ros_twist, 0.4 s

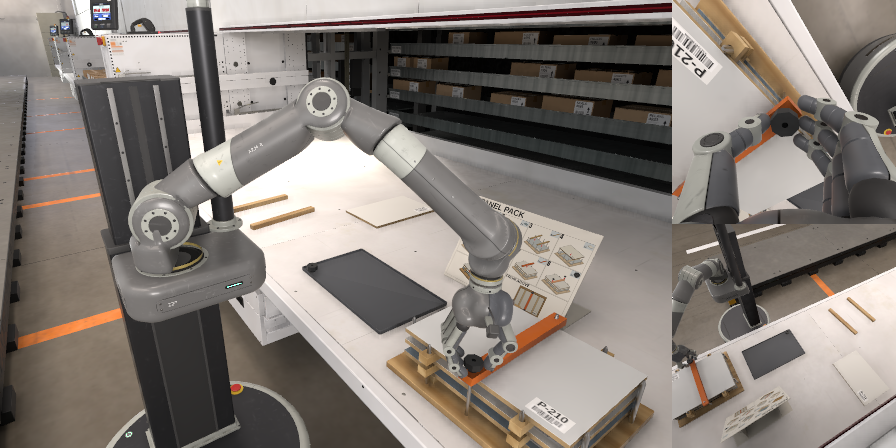R 491 473 723, -1 0 -100, -66 -75 0, 38, tips 0 -31 176, 30 26 178, 0 31 179, -30 26 178. Base. Camera 958 -152 1342, -78 49 -39, 54 84 -1

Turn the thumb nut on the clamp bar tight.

twist: {linear: {x: 0.000, y: 0.000, z: 0.000}, angular: {x: 0.00, y: 0.00, z: 0.00}}
gripper: {position: 0.049}
thumb: {thumb_x: 0.000, thumb_y: -0.011, thumb_z: 0.000}
index: {index_x: 0.000, index_y: 0.014, index_z: 0.000}
middle: {middle_x: 0.000, middle_y: 0.007, middle_z: -0.002}
ring: {ring_x: 0.000, ring_y: 0.014, ring_z: 0.000}
cmd_vel: {linear: {x: 0.000, y: 0.000}, angular: {z: 0.000}}
